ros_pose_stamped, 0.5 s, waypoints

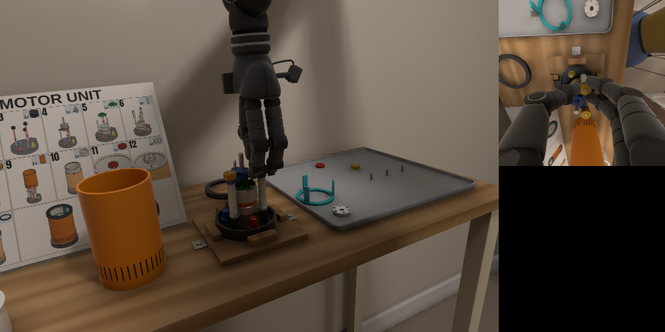R 530 -72 130, -1 0 -100, -89 45 1, 5, tips 0 -13 176, 15 16 177, -15 15 177. Base. Camera 163 308 307, 68 -66 -32, -71 -70 -7
pose: {position: {x: 0.5300, y: -0.0725, z: 0.1299}, orientation: {x: 0.523, y: -0.852, z: -0.002, w: 0.004}}
gripper: {position: 0.0052}
thumb: {thumb_x: 0.0000, thumb_y: -0.0126, thumb_z: 0.1760}
index: {index_x: 0.0152, index_y: 0.0157, index_z: 0.1769}
middle: {middle_x: -0.0152, middle_y: 0.0145, middle_z: 0.1771}
base: {forward: 0.0000, left: 0.0000, turn_left: 0.000}

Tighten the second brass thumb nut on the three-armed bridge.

pose: {position: {x: 0.5294, y: -0.0721, z: 0.1305}, orientation: {x: 0.521, y: -0.854, z: -0.001, w: 0.004}}
gripper: {position: 0.0222}
thumb: {thumb_x: 0.0000, thumb_y: -0.0248, thumb_z: 0.1758}
index: {index_x: 0.0152, index_y: 0.0256, index_z: 0.1774}
middle: {middle_x: -0.0152, middle_y: 0.0242, middle_z: 0.1775}
